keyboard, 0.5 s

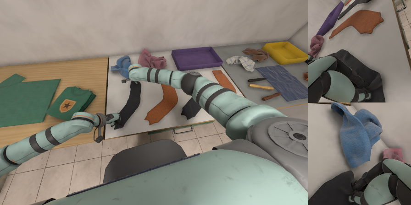R -114 563 499, 1 100 0, -18 0 98, 0, tips 13 31 105, 18 41 105, 4 39 104. L -191 563 194, 0 100 0, -68 0 -73, 0, tips 13 -31 105, 18 -41 105, 4 -39 105. Base. Head -15 55. Camera 1396, 2 86 51, 100 -2 0

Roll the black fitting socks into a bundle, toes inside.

R> r15 s1 L> d1 r15 w2
